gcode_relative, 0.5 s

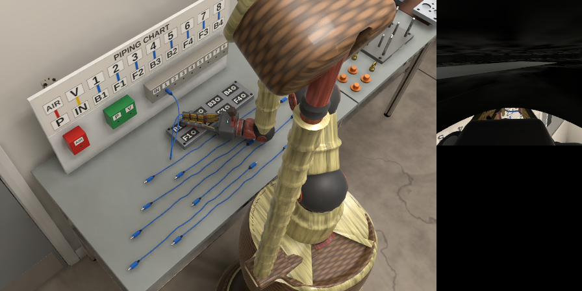R 592 91 54, 66 75 -4, -75 66 -2, 12. Base. Camera -272 497 1287, 48 -30 -83, -50 -86 2

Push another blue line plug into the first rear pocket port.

G91 G1 X-0.5 Y0.3 Z-0.3 A0.0 B0.2 C0.0 S22.5
